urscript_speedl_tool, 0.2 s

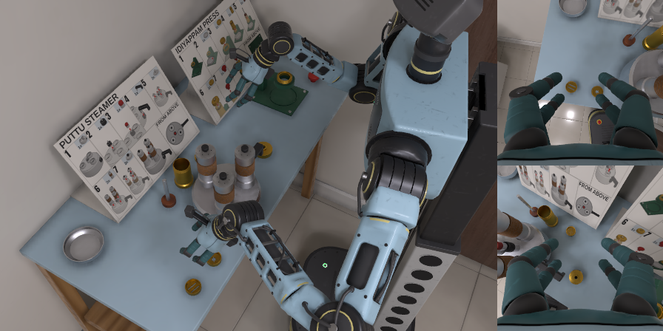R -41 1009 1063, -56 83 -2, -3 1 100, 59, tips 19 -38 131, 19 38 131, -19 38 131, -19 -38 131. L -126 1062 595, -52 83 20, 36 0 93, 50, tips 19 33 131, 19 -33 131, -19 -33 131, -19 33 131. Base. Camera 2022, 0 79 62, 100 0 0

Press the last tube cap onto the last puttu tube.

speedl(in_tool([-0.006, 0.006, 0.010, 0.00, 0.00, 0.00]), a=5) # right
rq_move(119) # right
set_thumb([0.000, 0.000, 0.000]) # right
set_index([0.000, 0.000, 0.000]) # right
set_middle([0.000, 0.000, 0.000]) # right
set_ring([0.000, 0.000, 0.000]) # right
speedl(in_tool([0.000, 0.000, 0.000, 0.00, 0.00, 0.00]), a=5) # left
rq_move(139) # left
set_thumb([0.000, 0.000, 0.000]) # left
set_index([0.000, 0.000, 0.000]) # left
set_middle([0.000, 0.000, 0.000]) # left
set_ring([0.000, 0.000, 0.000]) # left
set_base([0.000, 0.000, 0.00])
